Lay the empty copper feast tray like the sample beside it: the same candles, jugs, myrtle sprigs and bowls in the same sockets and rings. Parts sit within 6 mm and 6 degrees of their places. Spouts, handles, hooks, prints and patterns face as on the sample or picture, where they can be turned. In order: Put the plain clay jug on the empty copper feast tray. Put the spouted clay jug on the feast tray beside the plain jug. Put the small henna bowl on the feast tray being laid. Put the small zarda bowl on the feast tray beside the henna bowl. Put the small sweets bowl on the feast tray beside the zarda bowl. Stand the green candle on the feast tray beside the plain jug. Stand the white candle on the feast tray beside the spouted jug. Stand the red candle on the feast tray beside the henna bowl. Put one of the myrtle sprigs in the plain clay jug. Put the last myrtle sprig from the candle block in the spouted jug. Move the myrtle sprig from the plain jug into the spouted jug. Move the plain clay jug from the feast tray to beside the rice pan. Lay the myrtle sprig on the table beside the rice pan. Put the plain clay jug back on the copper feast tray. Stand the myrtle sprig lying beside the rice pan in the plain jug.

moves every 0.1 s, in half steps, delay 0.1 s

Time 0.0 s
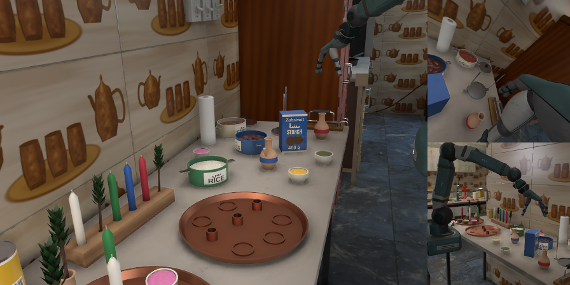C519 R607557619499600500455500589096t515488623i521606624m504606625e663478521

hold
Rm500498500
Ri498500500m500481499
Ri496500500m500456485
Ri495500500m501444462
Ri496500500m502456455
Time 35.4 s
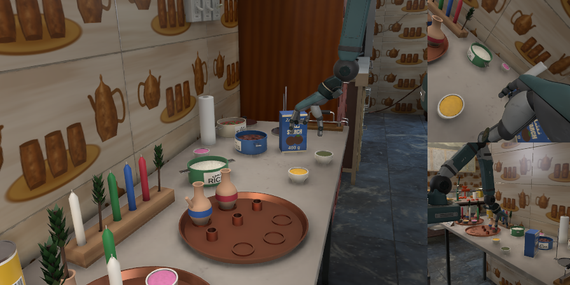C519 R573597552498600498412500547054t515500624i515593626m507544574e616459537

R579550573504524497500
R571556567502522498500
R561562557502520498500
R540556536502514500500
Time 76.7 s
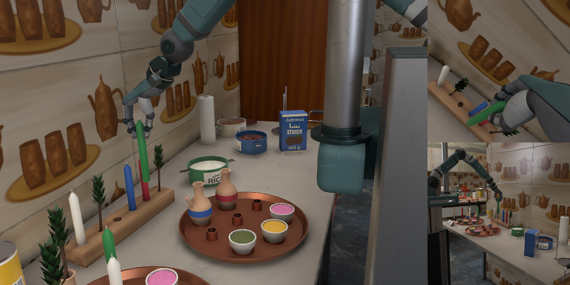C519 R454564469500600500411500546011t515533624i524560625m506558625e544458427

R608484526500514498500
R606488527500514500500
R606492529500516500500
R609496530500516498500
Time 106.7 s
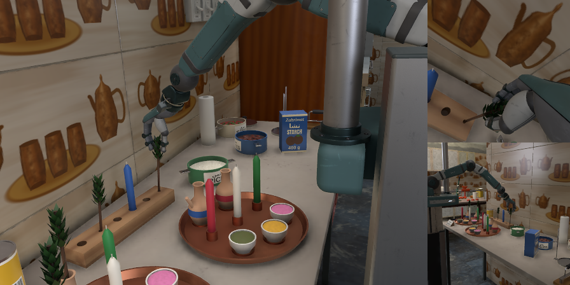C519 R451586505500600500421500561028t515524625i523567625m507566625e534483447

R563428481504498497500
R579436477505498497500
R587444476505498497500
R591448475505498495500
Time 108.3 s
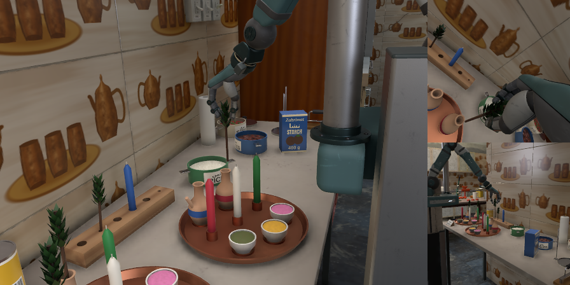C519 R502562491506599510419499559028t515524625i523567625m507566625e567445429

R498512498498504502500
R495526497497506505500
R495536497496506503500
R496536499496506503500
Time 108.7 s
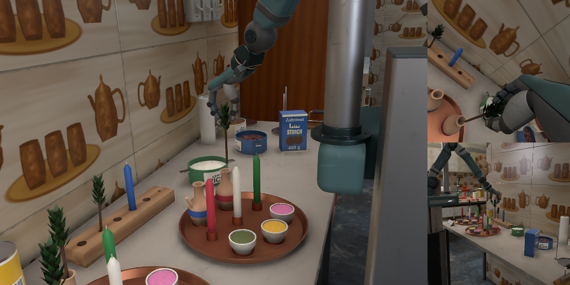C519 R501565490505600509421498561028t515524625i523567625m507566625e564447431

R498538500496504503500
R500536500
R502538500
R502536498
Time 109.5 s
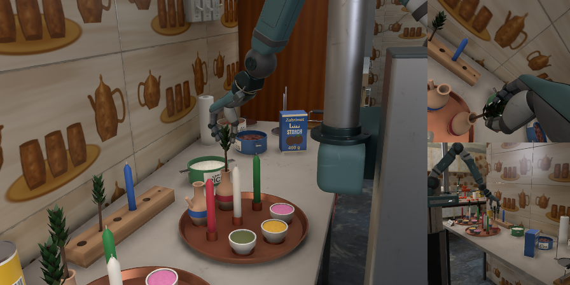C519 R501579490504600507422498563028t515524625i523567625m507566625e558453437

hold
hold
hold
Rm499500500
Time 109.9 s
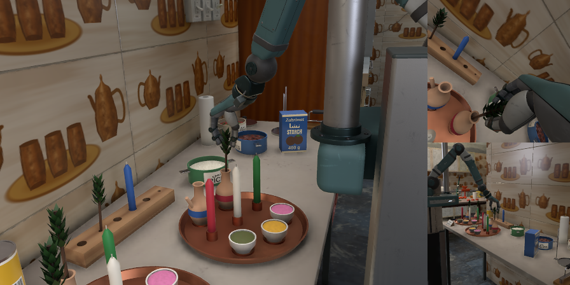C519 R501581490504600507422498563028t515524625i523567625m507566625e557454438

Rt500501500m500499500
Rt500499500i500501500m500501500
Rt500496500i500504500m501503500
Rt500494500i500506500m500506500
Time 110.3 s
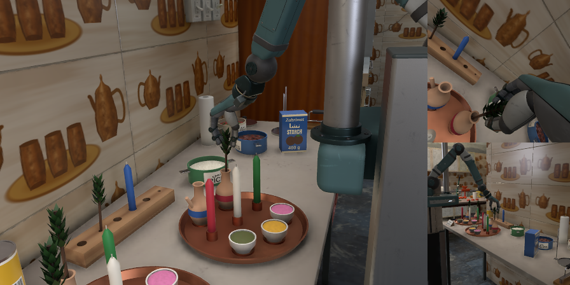C519 R501581490504600507422498563030t515523625i523568625m507567625e557454438

Rt500492500i500509500m500511500
Rt500495500
hold
hold
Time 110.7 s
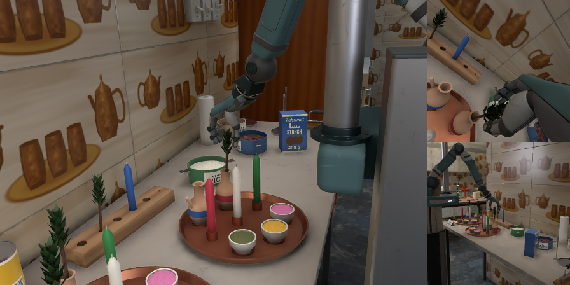C519 R501581490504600507422498563046t515516625i523577625m507577626e557454438

hold
hold
hold
R502500502498504502500i501500500
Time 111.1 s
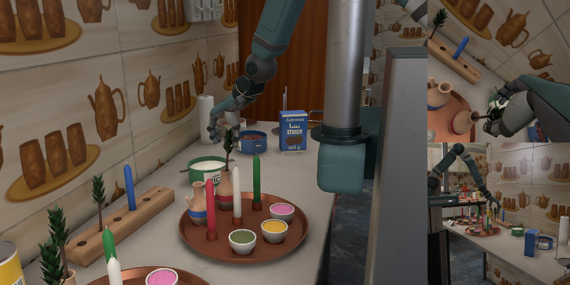C519 R501581490504600507422498563046t515516625i523577625m507578626e557454438

R506500507496508503500
R509502512493514504500
R510502516491518504500
R509502514493516504500
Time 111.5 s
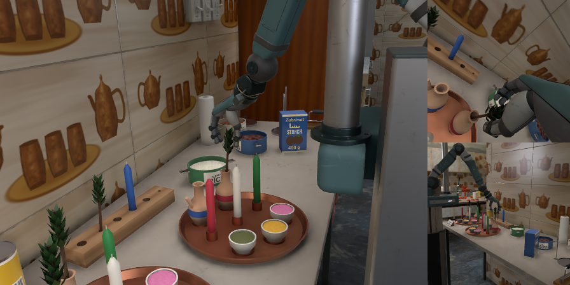C519 R502581492501600502428499570047t515516625i524577625m507578626e558454439

R506500511495510503500
hold
hold
hold
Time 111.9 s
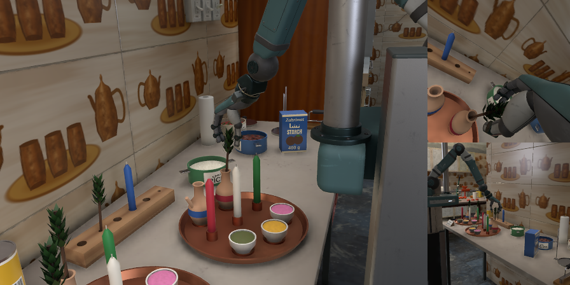C519 R503581493500600500432500573047t515516625i524577625m507578626e558454440

Rt500506500i500495500m500494500
R502500500
Rt500506500i500495500
Rt500506500i500495500m500494500
Rt500506500i500495500m500494500
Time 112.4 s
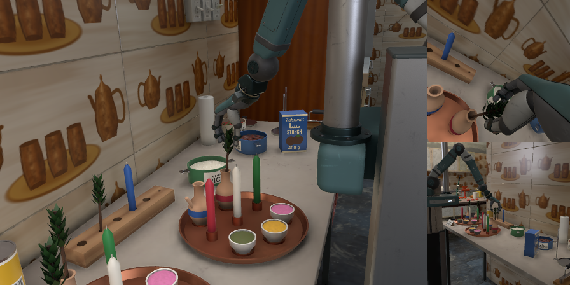C519 R503581493500600500432500573034t515522625i524571625m507571626e558454440

Rt500506500i500494500m500494500
Rt500506500i500494500m500494500
Rt500501500i500494500m500499500
Rt500503499i499499500m499499499
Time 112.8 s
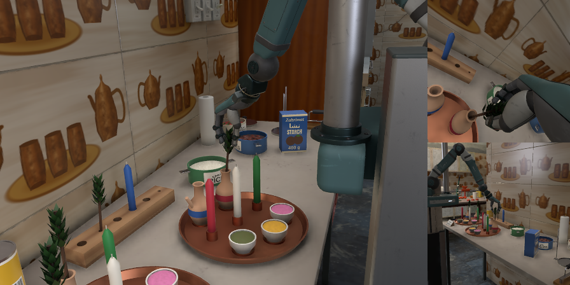C519 R503581493500600500432500573026t515525625i524566626m507566626e558454440

hold
Ri499501499m500499499
hold
hold
hold
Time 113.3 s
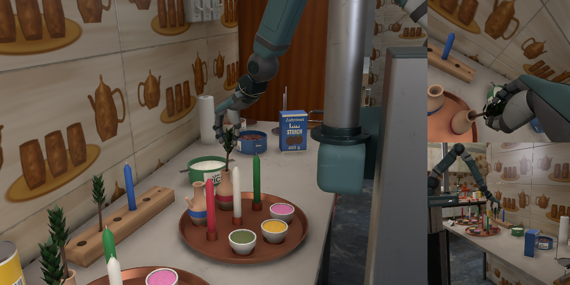C519 R503581493500600500432500573027t515526625i524567625m507567625e558454440

R497486496502496498500
R494472493503490495500
R492454489507484494500
R489444486509480492500
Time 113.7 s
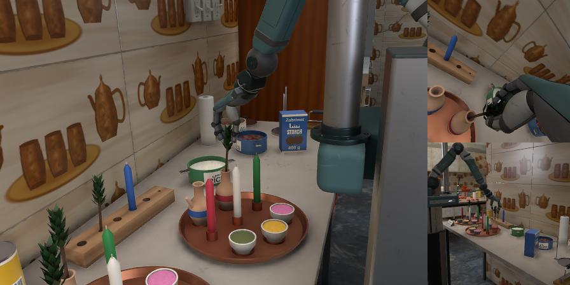C519 R503578492502600502428501570027t515526625i524567625m507567625e559453438

R489440486509478492500
R492444489509480492500
R497452496507484492500
R502460502505490495500
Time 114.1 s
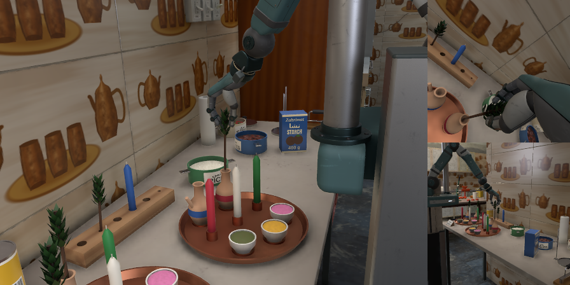C519 R501565490508599510418501558027t515526625i524567625m507567625e565446430

R503476504504494497500
hold
hold
R500500500
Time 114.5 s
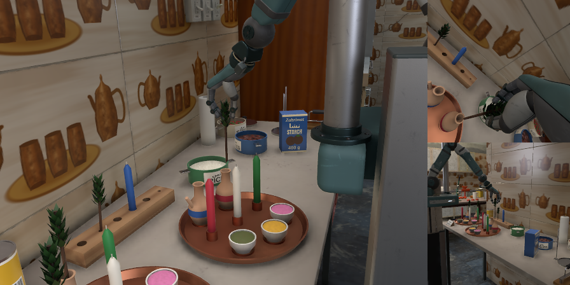C519 R501562491509599511417501556027t515526625i524567625m507567625e566445429

R500502500
R499512496
R499526494500500502500
R499536494501500504500
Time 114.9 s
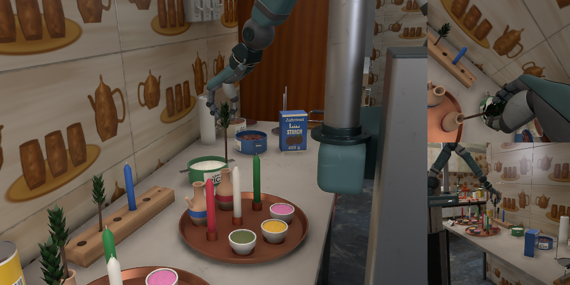C519 R501563490509599511417501556027t515526625i524567625m507567625e566446429

R499538496
R501538496500500502500
R500536498
R500536500
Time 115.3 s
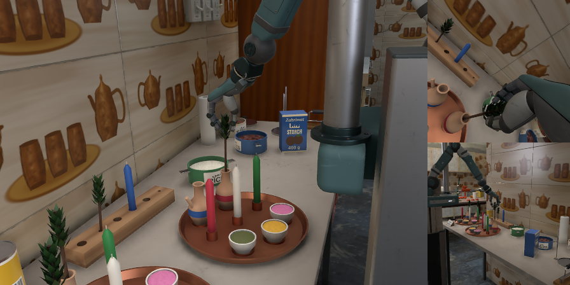C519 R501571489507599512417499556027t515526625i524567625m507567625e562448432

R502536500
R504534499
R505530497
R504522499
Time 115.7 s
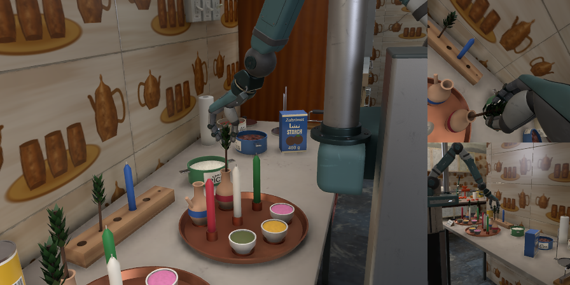C519 R501579489507599512417499556027t515526625i524567625m507567625e558453437

R502514500
R500506500
hold
hold
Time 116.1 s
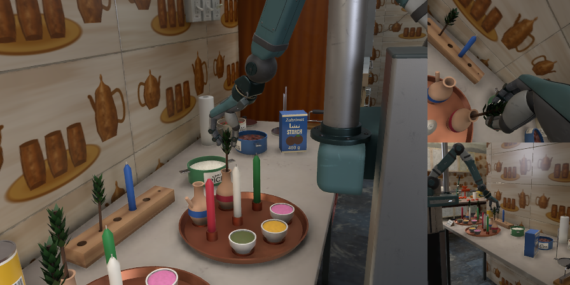C519 R502581489507599512417499556027t515526625i524567625m507567625e557454438

Rt500502500m500499500
Rt499500500i500499500m500499500
Rt500498500i500502500m500502500
Rt500496500i500505500m500505500
Rt500490500i500511500m500511500
Ri500508500m500509500
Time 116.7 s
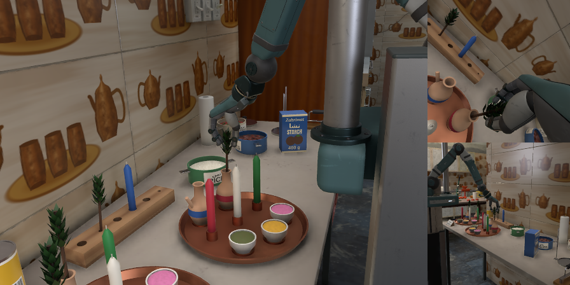C519 R502581489507599512417499556032t515523625i524570625m507570625e557454438

Rt500494499
Rm500501500
hold
Rt500501500
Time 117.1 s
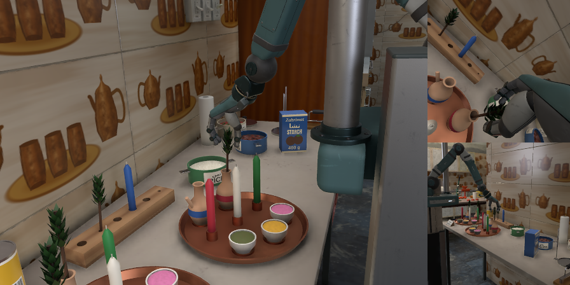C519 R502581489507599512417499556046t515516624i524577625m507578626e557454438

hold
hold
hold
R502500502498504502500
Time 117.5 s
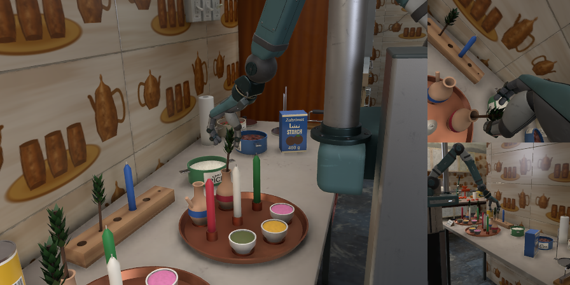C519 R502581489507599512417499556045t515517624i524577625m507577626e557454438

R505500503496508503500
R508500507493514506500
R510500510489520506500
R511500512488522509500
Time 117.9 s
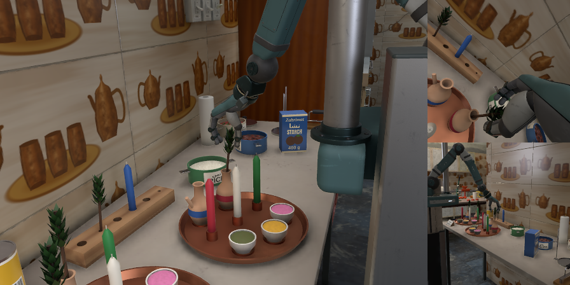C519 R503581490505600507423499563045t515517624i524577625m507577626e558454438

R510500510489522508500
R508500509491516506500
R507500505495510503500
R505500503498506502500
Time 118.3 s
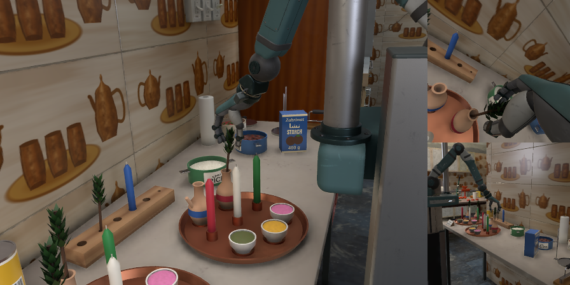C519 R504581492501600500431500572045t515517624i524577625m507577626e558454439

hold
hold
R500500500t500505500i500495500m500494500
hold
Ri500495500m500494500
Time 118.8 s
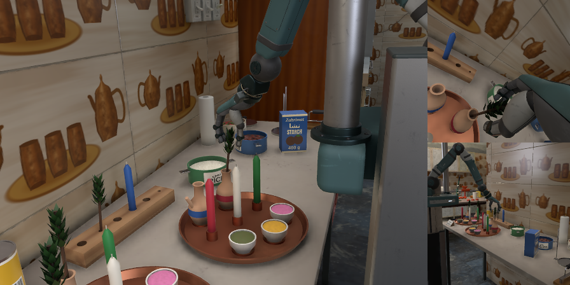C519 R504581492500600500432500573044t515517624i524576625m507576626e558454439

Rt500504500i500495500m500494500
Rt500504500i500495500m500494500
Rt500504500i500495500m500494500
Rt500504500i500495500m500494500
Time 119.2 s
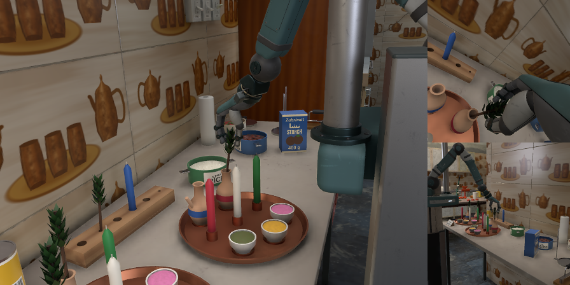C519 R504581492500600500432500573029t515523624i524569625m507567626e558454439

Rt500505500i500495500m500494500
Rt500501500i500499500m500499500
Ri500501500m500500499
hold
hold
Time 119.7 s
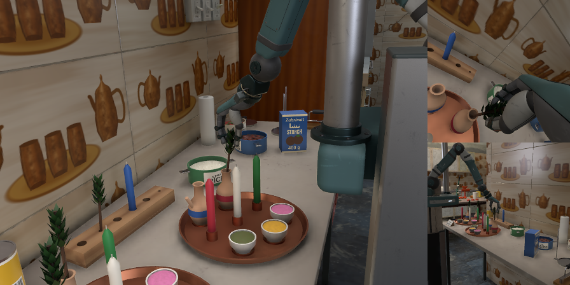C519 R504581492500600500432500573027t515524625i524567626m507565625e558454439

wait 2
R496486499502496498500
R491470496503490493500
R486454493504484491500
R485444489506480489500
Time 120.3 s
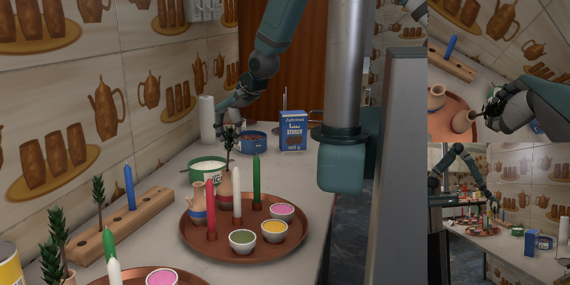C519 R503578491503600501428501570027t515524625i524567626m507565625e560451436

R486442491506480489500
R489444494506482491500
R496452499507484492500
R502460502505488493500
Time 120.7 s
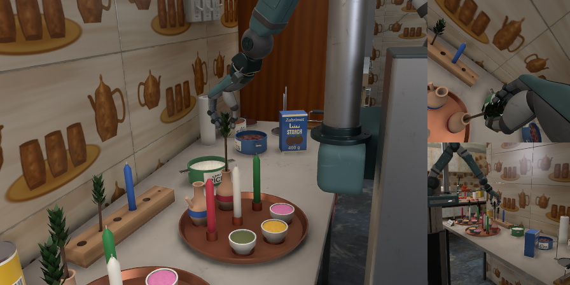C519 R501566490509599506420503559027t515524625i524567626m507565625e564447430

R503476504
hold
hold
hold
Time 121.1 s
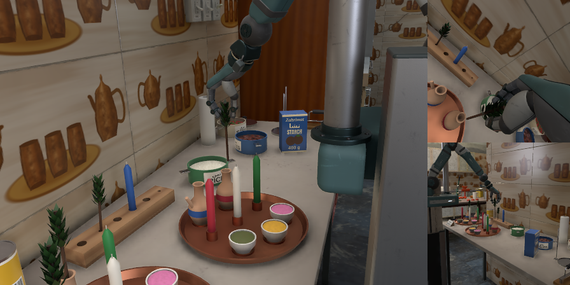C519 R501562491511599508417505556027t515524625i524567626m507565625e566446429

R502514500496506503500
R502528500493514506500
R502536502491518508500
R502538502493518508500
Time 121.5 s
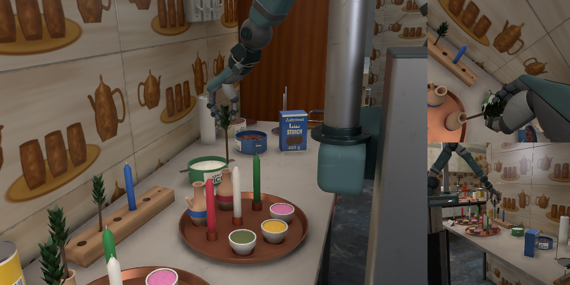C519 R501565491509599504421505561027t515524625i524567626m507565625e564447432

R502538500495510505500
R502536500498504502500
R502536502
R502538502
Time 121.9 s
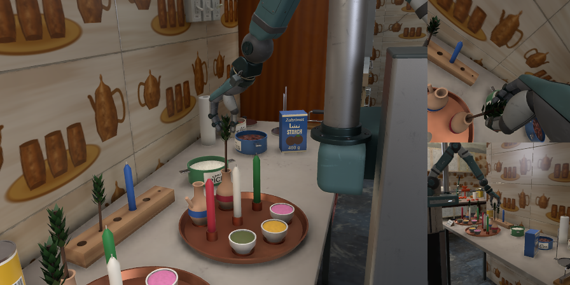C519 R502573491506600501425504566027t515524625i524567626m507565625e560451435

R502534502
R504528501
R504522501
R502514500
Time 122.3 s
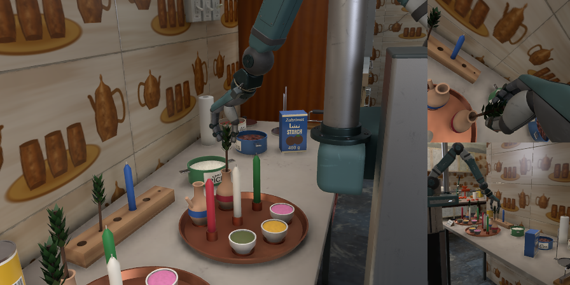C519 R502580491506600501425504566027t515524625i524567626m507565625e558454439

R500506500
hold
hold
hold
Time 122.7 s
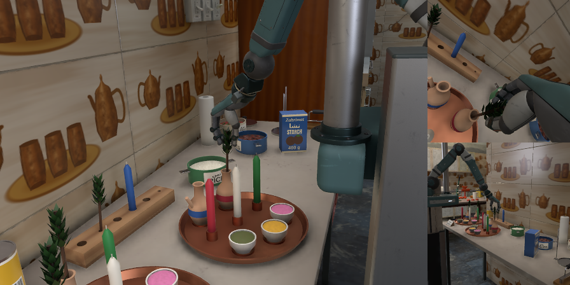C519 R502581491506600502425504566027t515524625i524567626m507565625e557454439

hold
Rt500499500i500501500m500501500
Rt500496500i500504500m500504500
Rt500494500i500506500m500506500
Rt500492500i500509500m500512500
hold
Rt500497500
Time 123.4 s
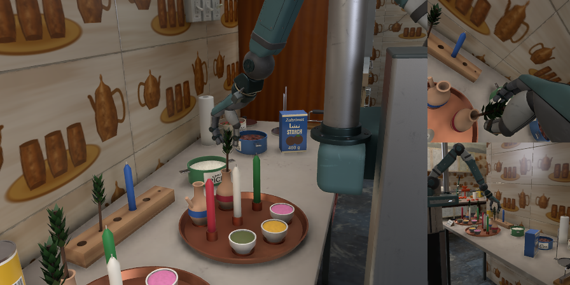C519 R502581491506600501425504566041t515518625i524574626m507573625e557454439

hold
hold
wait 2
R500484500
R500462500
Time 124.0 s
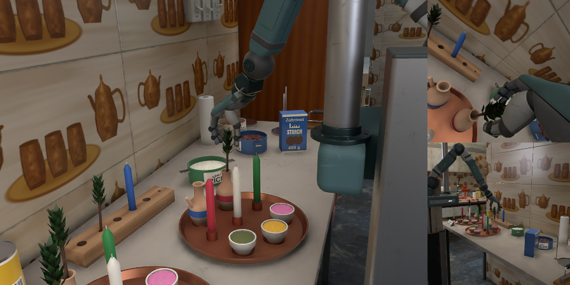C519 R502580491506600501425504566047t515516625i524577626m507578625e558454438

R500436500
R497420496
R477426488500496500500
R454444477500492500500
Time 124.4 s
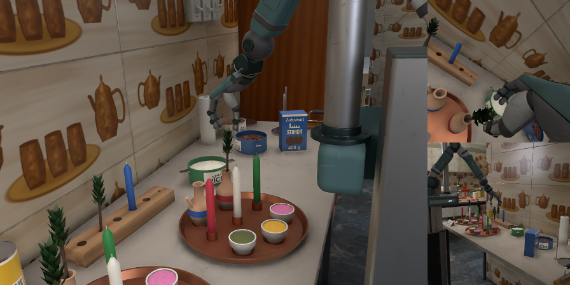C519 R501566490506600502424503565047t515516625i524577626m507578625e564447431

R425468465498486502500
R405486455498482502500
R397502446498482502500
R394508445498482502500
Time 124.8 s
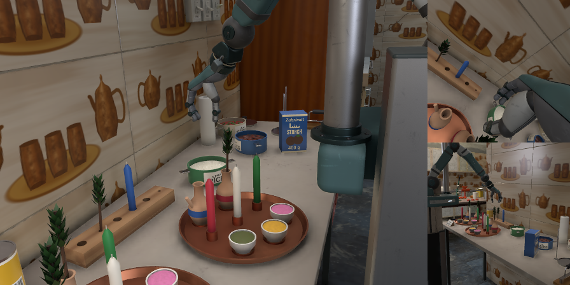C519 R486562483505600502418503558047t515516625i524577626m507578625e560448429

R395510446499482504500
R395512446499484504500
R396514444499484504500
R396514444498484502500
